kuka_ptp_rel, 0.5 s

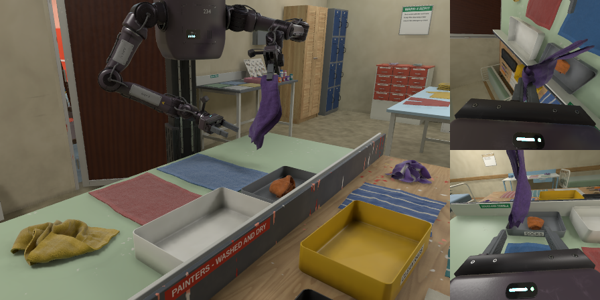R joints 1 36 -72 103 38 -6 -157, 403 0 198, 83 49 -27, 51 -86 0, 80. L joints 63 66 -72 125 -39 -21 173, 517 102 411, 58 -51 -63, -38 52 -76, 6. Torso joints 945. Base. Camera 1564 -671 562, -83 46 -31, 49 87 0

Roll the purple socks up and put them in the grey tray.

L: GRIP(5.0)
